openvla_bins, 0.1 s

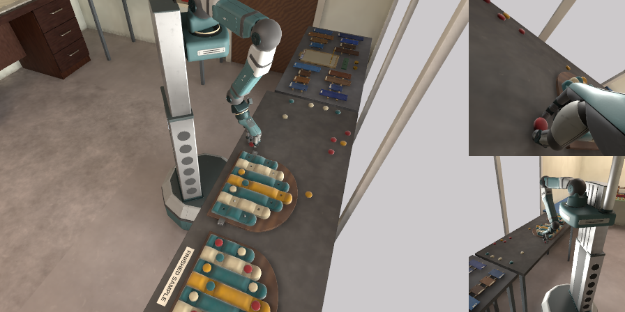R 84 -62 1380, -2 67 74, 65 57 -50, 14, tips 15 26 124, 15 66 126, 6 43 74. Base. Camera 997, 2 -67 -74

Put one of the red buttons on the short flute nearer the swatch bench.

128 128 127 128 128 128 29 128 128 128 128 128 128 128 128 127 128 128 128
